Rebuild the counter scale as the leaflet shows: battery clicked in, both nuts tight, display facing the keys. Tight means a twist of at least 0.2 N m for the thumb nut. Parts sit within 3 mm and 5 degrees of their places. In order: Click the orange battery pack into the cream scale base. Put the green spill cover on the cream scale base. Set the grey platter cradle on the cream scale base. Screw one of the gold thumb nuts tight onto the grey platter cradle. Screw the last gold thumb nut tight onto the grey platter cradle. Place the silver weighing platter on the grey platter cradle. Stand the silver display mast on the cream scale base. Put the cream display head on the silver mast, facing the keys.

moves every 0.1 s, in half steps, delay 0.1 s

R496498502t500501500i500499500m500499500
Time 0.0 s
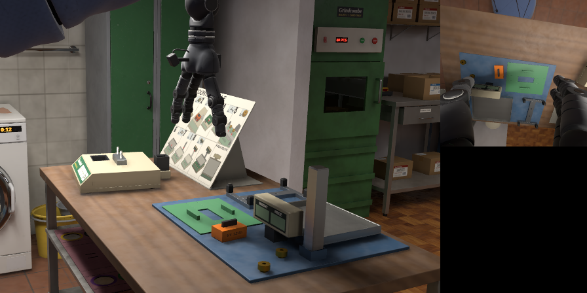C512 R492557570500600500447500585152t500408677i515590678m485590678e532456471

R504514498t500509500i500491500m500491500e499494494
R515538490t500512500i500488500m500488500e493478490
R528564484500498500500t500511499i500489499m500489499e489468487
R535582480500496500500t500508499i500490499m500490499e492476488
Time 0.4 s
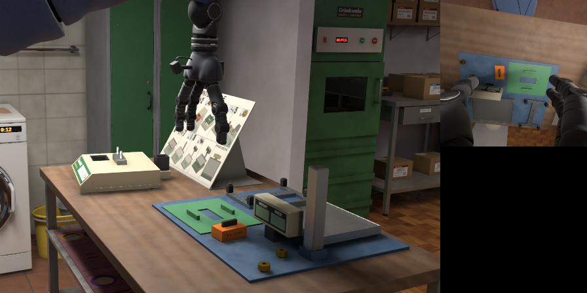C512 R494563569500600500447500585138t500419677i515579679m485579679e531454470

R541590480502496499500t500506500i500489500m500489500e506510490
R541592480502496499500t500506500i500488500m500488500e522544487
R540596478500496500500t500506500i500488500m500488500e530560488
R537596480500496500500t500507500i500488500m500488500e527564491
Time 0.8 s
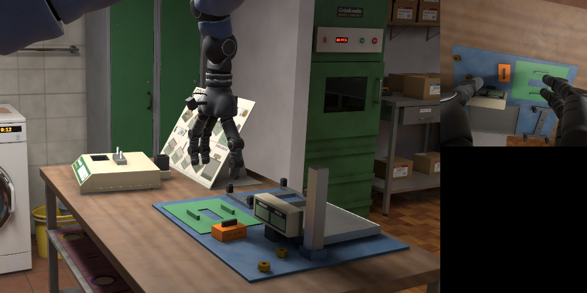C512 R505586564500600499444501583112t500429677i515563678m485563678e533457468

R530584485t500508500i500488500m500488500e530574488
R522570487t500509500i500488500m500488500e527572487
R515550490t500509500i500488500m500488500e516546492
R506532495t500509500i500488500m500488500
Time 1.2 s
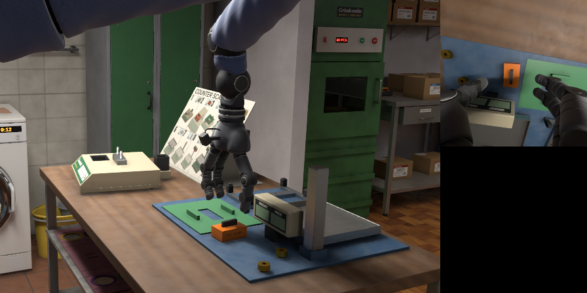C512 R510601561499600499443500582090t500438677i515550678m485550678e537468467

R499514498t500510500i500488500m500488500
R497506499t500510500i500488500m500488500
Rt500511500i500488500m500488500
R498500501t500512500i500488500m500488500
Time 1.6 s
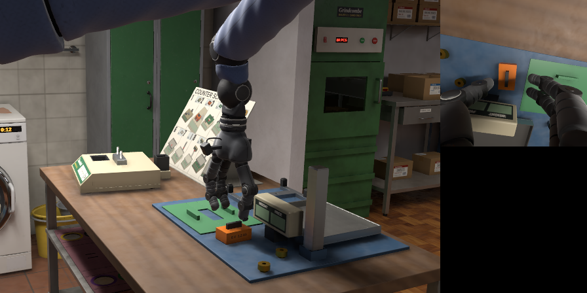C512 R511604560500600500443500582060t500451677i515534678m485534678e538471467

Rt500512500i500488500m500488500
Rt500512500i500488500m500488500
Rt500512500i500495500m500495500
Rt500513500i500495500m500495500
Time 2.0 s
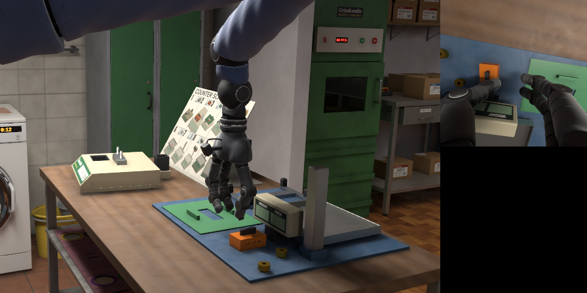C512 R511604561500600500443500582034t500465677i515522678m485522678e538472467

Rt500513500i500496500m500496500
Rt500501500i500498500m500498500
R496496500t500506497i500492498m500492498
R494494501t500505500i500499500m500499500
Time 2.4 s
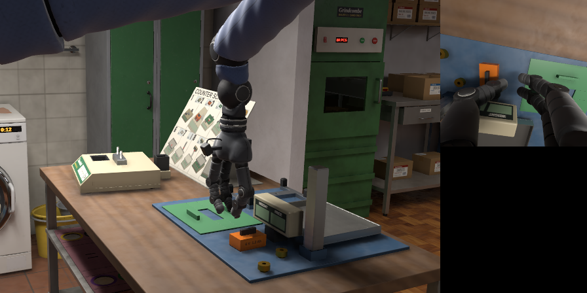C512 R511604561500600500443500582020t500475677i515518678m485518678e538472467

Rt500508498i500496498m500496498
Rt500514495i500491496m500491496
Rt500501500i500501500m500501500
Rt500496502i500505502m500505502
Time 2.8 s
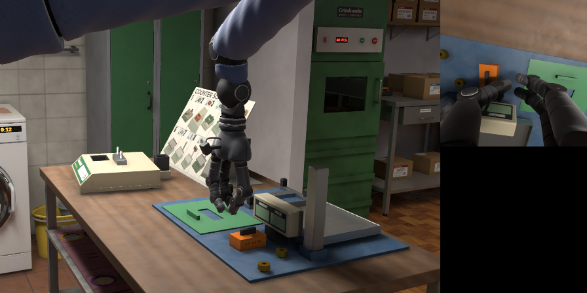C512 R511604561500600500443500582000t500488673i515510675m485510675e538471467

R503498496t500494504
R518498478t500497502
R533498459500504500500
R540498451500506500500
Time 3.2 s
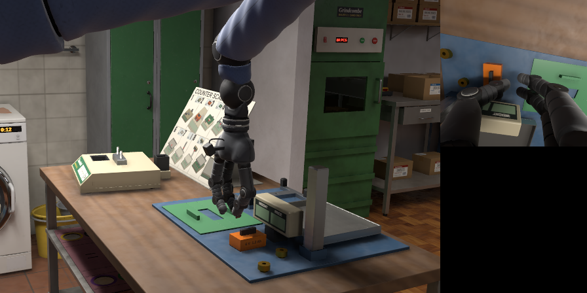C512 R515604556500600500444500583012t500482677i515517678m485517678e539472461

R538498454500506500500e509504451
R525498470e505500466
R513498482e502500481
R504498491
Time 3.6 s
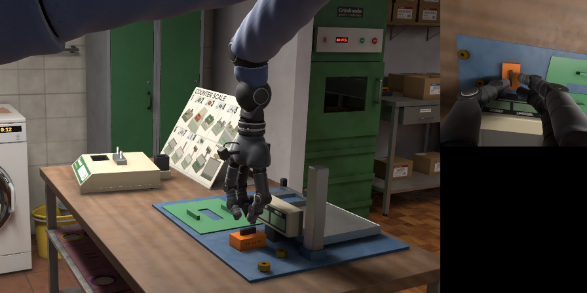C512 R521604549500600500446500584012t500482677i515517678m485517678e541471454

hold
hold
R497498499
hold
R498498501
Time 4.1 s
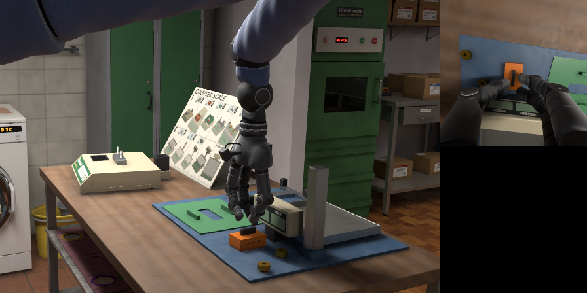C512 R522604548500600500446500584013t500482677i515517678m485517678e541471452

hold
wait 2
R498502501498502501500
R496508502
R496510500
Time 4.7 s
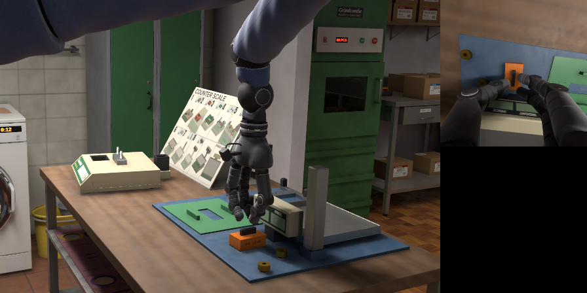C512 R522605548499600499447501585013t500482677i515517678m485517678e541472453

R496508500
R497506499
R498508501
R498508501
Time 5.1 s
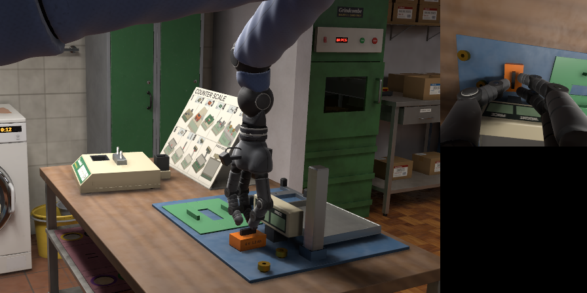C512 R522607548499600499447501585013t500482677i515517678m485517678e541473453

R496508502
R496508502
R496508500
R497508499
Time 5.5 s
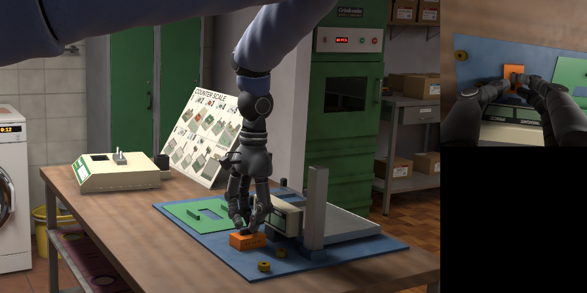C512 R522609548499600499447501585013t500482677i515517678m485517678e541475454

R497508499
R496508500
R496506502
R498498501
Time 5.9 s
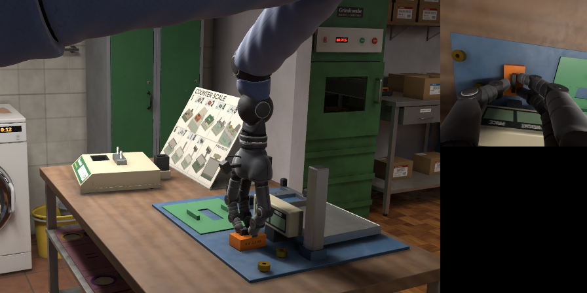C512 R522611548500600499447501585012t500482677i515517678m485517678e542476454

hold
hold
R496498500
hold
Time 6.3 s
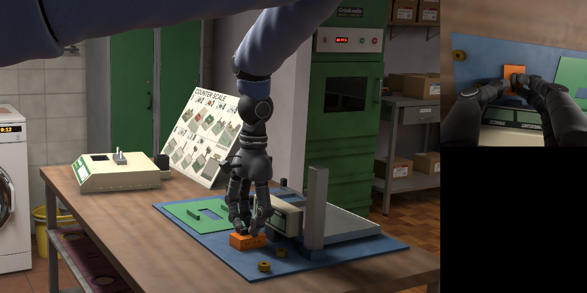C512 R522611548499600499447501585013t500481677i515517678m485517678e542476454

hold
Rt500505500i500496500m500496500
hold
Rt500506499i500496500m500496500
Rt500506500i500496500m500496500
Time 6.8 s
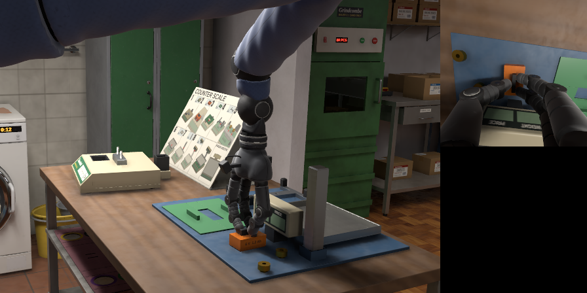C512 R522611548499600499447501585006t500485677i515514678m485514678e542476454

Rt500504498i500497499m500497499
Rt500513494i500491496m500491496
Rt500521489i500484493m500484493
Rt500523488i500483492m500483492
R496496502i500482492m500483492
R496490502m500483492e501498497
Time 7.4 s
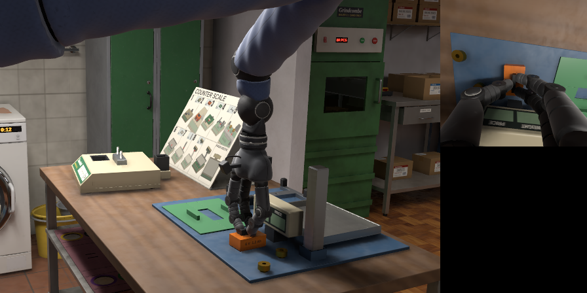C512 R522611548499600499447501585002t500488676i515512677m485512677e542476454

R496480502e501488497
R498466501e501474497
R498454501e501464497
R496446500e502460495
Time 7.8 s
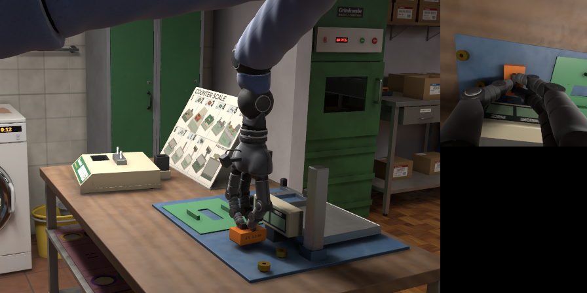C512 R522605548499600499447501585002t500487676i515512677m485512677e542471454

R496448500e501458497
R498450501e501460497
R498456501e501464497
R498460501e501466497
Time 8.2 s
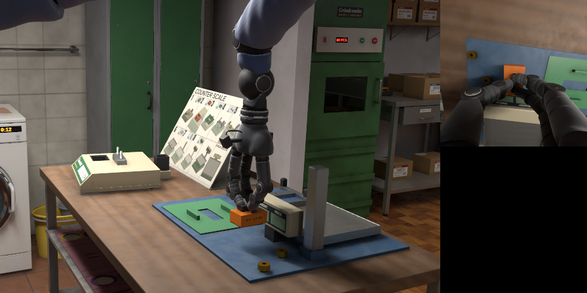C512 R522596548499600499447500585002t500487676i515512677m485512677e542463454

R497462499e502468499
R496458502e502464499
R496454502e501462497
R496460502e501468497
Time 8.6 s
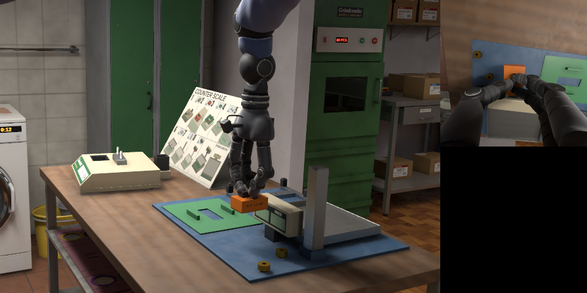C512 R522588548499600499447500585002t500487676i515512677m485512677e542455454

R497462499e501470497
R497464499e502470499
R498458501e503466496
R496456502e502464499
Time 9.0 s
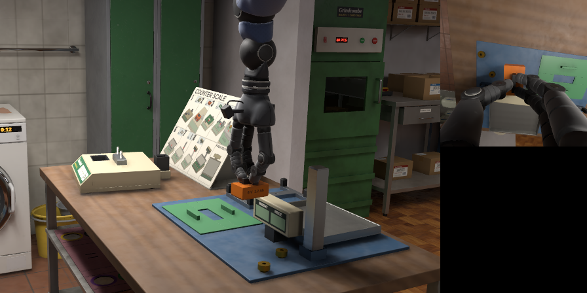C512 R522581548499600499447501585002t500487676i515512677m485512677e541448453

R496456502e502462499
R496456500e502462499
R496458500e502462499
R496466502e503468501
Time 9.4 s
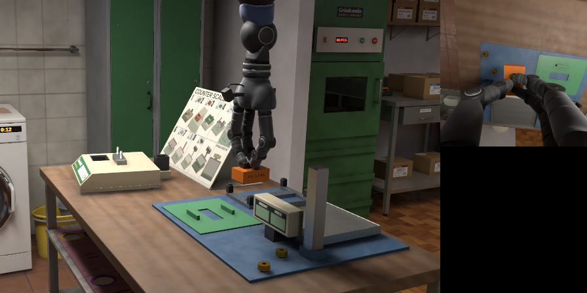C512 R522572548499600499447501585002t500487676i515512677m485512677e542439454

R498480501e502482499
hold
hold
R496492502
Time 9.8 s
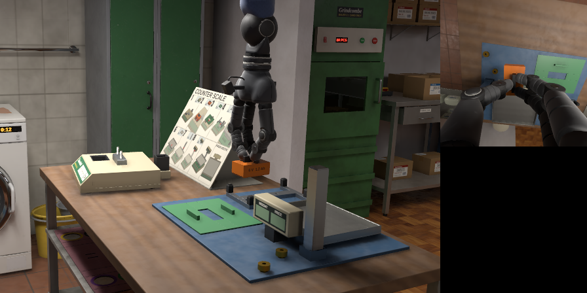C512 R522569548499600499447500585002t500487676i515512677m485512677e542434454

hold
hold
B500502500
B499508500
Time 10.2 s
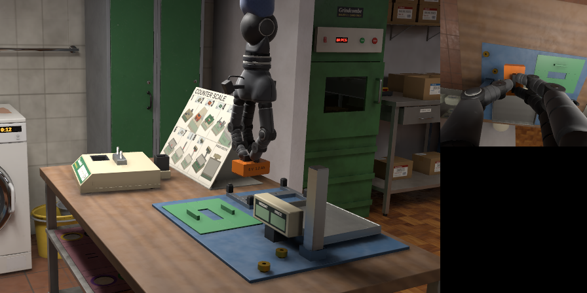C512 R522569548499600499447501585002t500487676i515512677m485512677e542434454

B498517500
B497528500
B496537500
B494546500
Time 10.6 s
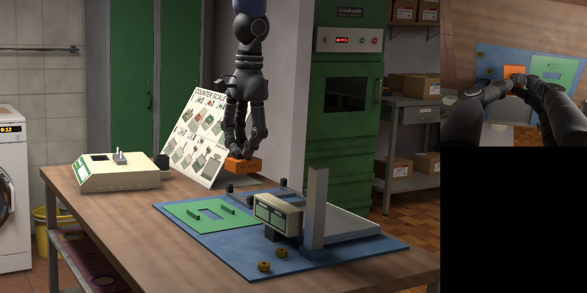C512 R515569557499600499447500585002t500487676i515512677m485512677e534434464

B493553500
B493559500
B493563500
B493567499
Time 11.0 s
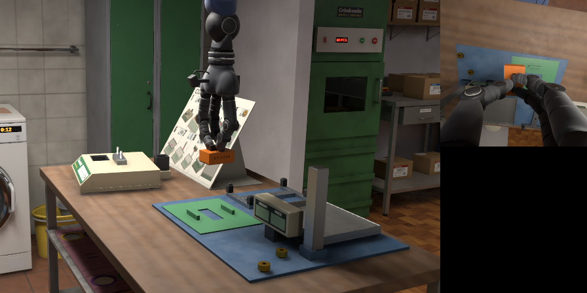C512 R501569574499600499447501585002t500487676i515512677m485512677e523434477

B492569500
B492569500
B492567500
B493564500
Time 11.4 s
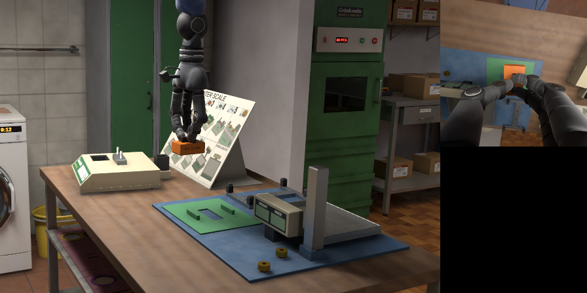C512 R481569600499600499447501585002t500488676i515512677m485512677e501434505

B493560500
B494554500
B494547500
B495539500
